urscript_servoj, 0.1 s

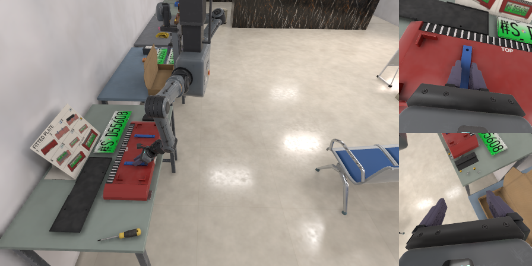R joints 43 136 -47 131 -43 63 -138, 241 -401 368, 10 64 -77, 99 -15 0, 94. L joints -9 107 -85 125 57 -18 -99, 257 530 79, 77 11 -63, 14 -99 0, 23. Torso joints 467. Base. Camera -262 1365 1100, 12 -75 -66, -99 -17 1
servoj([0.7523, 2.3791, -0.8124, 2.2789, -0.7571, 1.1038, -2.4111]) # right
rq_move(0) # right
servoj([-0.1514, 1.8678, -1.4768, 2.1775, 0.9976, -0.3079, -1.7279]) # left
rq_move(193) # left
set_torso([0.467])
set_base([0.000, 0.000, 0.0000])

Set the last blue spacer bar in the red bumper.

rq_move(142) # left
